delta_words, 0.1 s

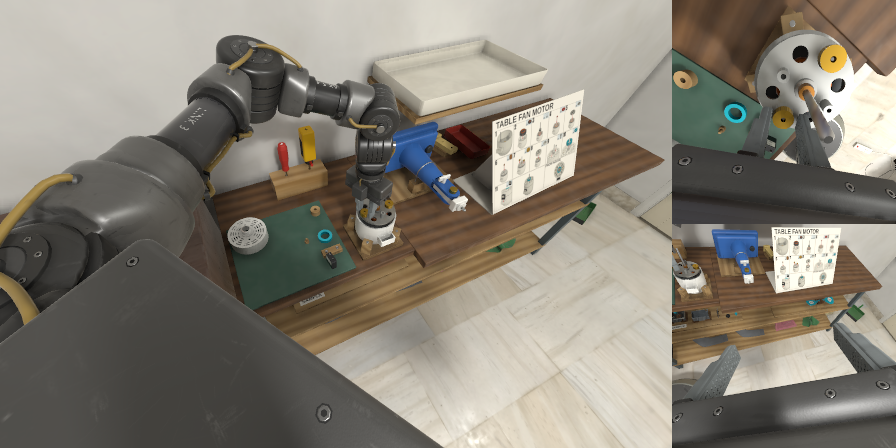R 535 272 56, 4 56 83, 91 -35 20, 110. L 80 568 497, 0 100 0, 73 0 -68, 29. Base. Head 33 52. Camera 712, 0 79 62, 100 0 0

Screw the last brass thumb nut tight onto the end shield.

R right 0 L near 1 ccw 29 B500500500
